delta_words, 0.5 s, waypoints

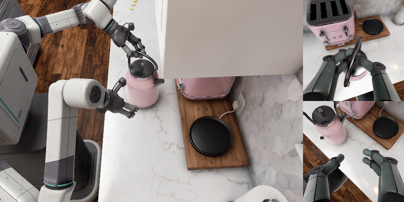R -90 662 445, 37 84 41, 73 1 -68, 44, tips 0 -31 145, 12 30 147, -12 30 147. L -48 663 705, 67 73 -14, -25 4 -97, 0, tips 0 8 145, 12 -7 147, -12 1 144. Camera 969, 0 82 57, 100 0 0

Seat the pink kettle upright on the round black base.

R left 2 up 1 tipaway 0 close 1t500500500i500500500m500500500 L right 25 up 47 near 53 tipnear 4 cw 3 tipright 11t500475486i500523488m500514493
